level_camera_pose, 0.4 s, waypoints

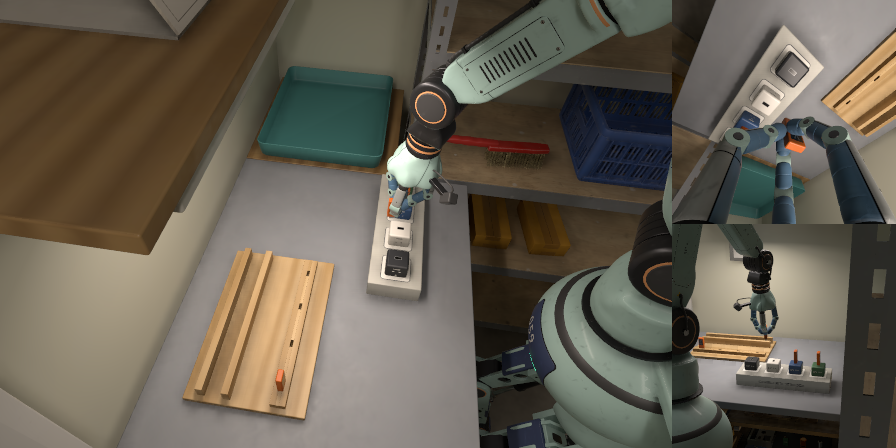R 135 610 573, -11 99 6, -99 -11 -1, 3, tips 0 -5 144, 11 5 145, -10 5 146. Base. Camera 1597, 1 76 65, 100 -2 0
R534653393489599506401489499003t500500500i500500500m500500500 B500500500

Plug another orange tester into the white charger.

R540664400501600500401501514000t500502499i484498492m518498491
